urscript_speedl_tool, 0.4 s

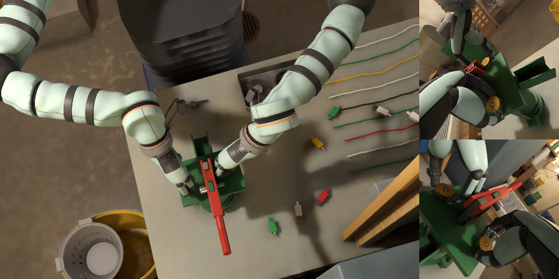R -159 1085 278, 0 100 2, 43 1 -90, 22, tips 12 22 104, 21 56 105, 5 58 106. L -51 1086 304, 2 100 0, 84 -1 54, 22, tips 13 -22 104, 20 -57 106, 6 -56 105. Base. Camera 1303, -9 94 32, 100 9 0

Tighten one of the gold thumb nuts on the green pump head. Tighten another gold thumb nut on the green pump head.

speedl(in_tool([0.000, 0.002, -0.001, 0.00, 0.00, 1.08]), a=5) # right
rq_move(177) # right
set_thumb([-0.005, -0.010, 0.001]) # right
set_index([0.002, 0.008, 0.001]) # right
set_middle([0.000, 0.010, 0.002]) # right
speedl(in_tool([-0.003, -0.002, 0.000, 0.01, 0.01, 1.08]), a=5) # left
rq_move(180) # left
set_thumb([0.006, 0.013, 0.003]) # left
set_index([0.000, -0.009, 0.003]) # left
set_middle([-0.001, -0.010, 0.001]) # left
set_base([0.000, 0.000, 0.000])
